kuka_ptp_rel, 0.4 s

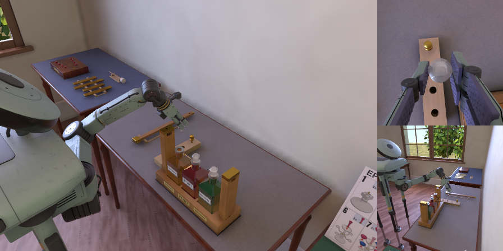R joints -69 87 60 109 -81 -90 153, 774 124 967, 54 -9 -84, -17 -99 0, 29. Torso joints 577. Base. Camera 61 -666 1692, 57 59 -57, 72 -70 -1

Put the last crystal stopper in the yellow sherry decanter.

PTP_REL {A1 2.83, A2 6.05, A3 -5.45, A4 5.13, A5 -5.86, A6 -4.90, A7 -10.35}
GRIP(17.5)
SET_torso({t1 -1.1})
